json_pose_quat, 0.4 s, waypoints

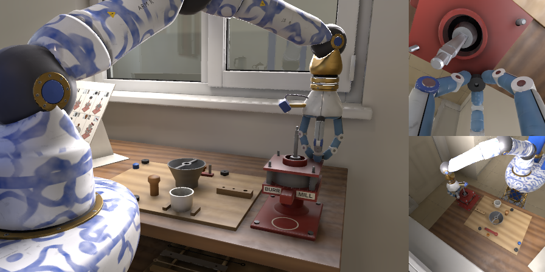R 551 -314 133, 0 0 -100, 100 5 0, 19, tips 0 -18 146, 15 7 146, -15 9 145. Camera -244 -387 352, 89 41 -23, 42 -91 0
{"arm": {"position": [0.551, -0.314, 0.133], "rotation": [0.001, -0.689, -0.725, 0.000], "gripper": 0.019, "thumb": [0.000, -0.018, 0.146], "index": [0.015, 0.007, 0.146], "middle": [-0.015, 0.009, 0.145]}}

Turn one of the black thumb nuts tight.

{"arm": {"position": [0.551, -0.314, 0.134], "rotation": [0.001, -0.947, -0.322, 0.000], "gripper": 0.004, "thumb": [0.000, -0.005, 0.139], "index": [-0.005, -0.001, 0.134], "middle": [0.001, -0.001, 0.136]}}
